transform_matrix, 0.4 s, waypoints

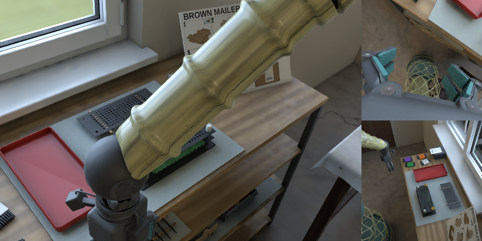R 516 153 174, 0 0 -100, 0 -100 0, 112. Base. Camera 283 406 798, 37 -65 -66, -82 -57 9
matrix: 1.000 0.000 0.000 0.516 0.000 -1.000 0.001 0.153 0.000 -0.001 -1.000 0.174; gripper: 0.112
base: 0.000 0.000 0.000

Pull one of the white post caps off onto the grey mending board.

matrix: 0.926 -0.377 0.001 0.546 -0.377 -0.926 0.001 0.100 0.000 -0.001 -1.000 0.176
